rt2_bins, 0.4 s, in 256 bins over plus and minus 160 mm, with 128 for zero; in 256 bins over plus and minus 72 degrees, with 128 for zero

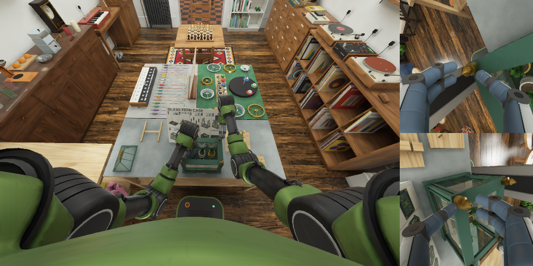R 533 -112 231, -62 0 -78, -78 0 62, 28, tips 0 -23 146, 12 22 147, -12 22 146. L 364 117 232, -50 36 -79, 64 -45 -62, 29, tips 0 23 146, 12 -22 146, -12 -23 147. Base. Camera 102 3 986, 51 3 -86, 5 -100 0

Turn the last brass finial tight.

0 127 127 124 128 127 118 231 128 133 128 128 123 128 128 124 128 128 127 124 127 128 118 231 128 124 128 128 133 128 128 133 128 128 128 128
